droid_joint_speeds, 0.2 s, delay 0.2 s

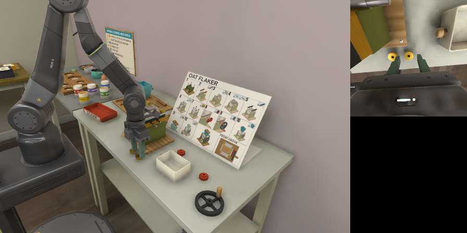R joints 32 34 110 0 36 -31, 341 -250 898, 0 0 -100, -1 -100 0, 46. Torso joints 477. Base. Camera -20 -872 1431, 59 66 -47, 76 -65 2

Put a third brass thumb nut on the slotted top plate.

[0.00, 0.10, 0.02, 0.00, -0.11, 0.01, 0.58, 0.000, 0.000, 0.000, 0.00]
